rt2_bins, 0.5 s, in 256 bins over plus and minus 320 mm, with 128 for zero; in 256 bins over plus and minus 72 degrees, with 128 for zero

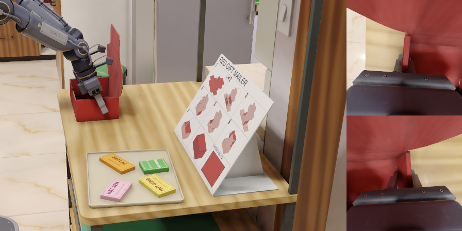R 565 -94 40, 38 -12 -92, 3 -99 14, 32. L 561 109 23, 37 2 -93, 3 -100 -1, 9. Base. Camera 357 -1928 816, 22 89 -40, 97 -23 3

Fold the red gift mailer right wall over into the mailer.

0 128 124 128 126 126 128 217 128 128 128 128 128 128 255 128 128 128
